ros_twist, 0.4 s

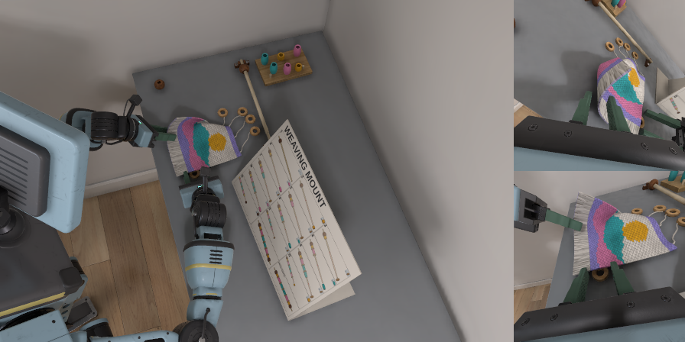R 591 60 21, 20 82 -53, 97 -23 1, 40. L 582 206 34, 75 -15 -64, 12 -93 35, 28. Base. Camera 359 -580 1440, 25 36 -90, 86 -51 3

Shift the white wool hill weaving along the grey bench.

right_twist: {linear: {x: 0.002, y: 0.012, z: -0.009}, angular: {x: 0.01, y: 0.00, z: 0.00}}
right_gripper: {position: 0.040}
left_twist: {linear: {x: 0.014, y: -0.003, z: -0.011}, angular: {x: 0.00, y: 0.00, z: 0.00}}
left_gripper: {position: 0.028}
cmd_vel: {linear: {x: 0.000, y: 0.000}, angular: {z: 0.000}}
